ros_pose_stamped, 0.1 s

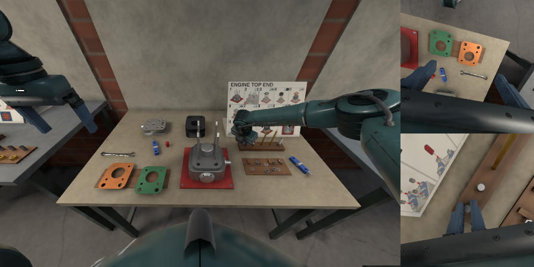R 600 -230 39, 30 -31 -90, -72 -69 0, 12. L 376 332 317, 0 -1 -100, 0 100 -1, 110. Base. Head 0 41. Camera 113 0 526, 75 0 -66, 0 -100 0
right_pose: {position: {x: 0.5997, y: -0.2301, z: 0.0395}, orientation: {x: 0.897, y: -0.382, z: 0.204, w: 0.087}}
right_gripper: {position: 0.0124}
left_pose: {position: {x: 0.3762, y: 0.3319, z: 0.3166}, orientation: {x: 0.001, y: -1.000, z: 0.004, w: 0.002}}
left_gripper: {position: 0.1100}
base: {forward: 0.0000, left: 0.0000, turn_left: 0.000}
head: {pan: -0.001, tilt: 0.719}

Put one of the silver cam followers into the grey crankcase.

right_pose: {position: {x: 0.6004, y: -0.2302, z: 0.0670}, orientation: {x: 0.900, y: -0.375, z: 0.205, w: 0.085}}
right_gripper: {position: 0.0000}
base: {forward: -0.0001, left: -0.0001, turn_left: 0.000}
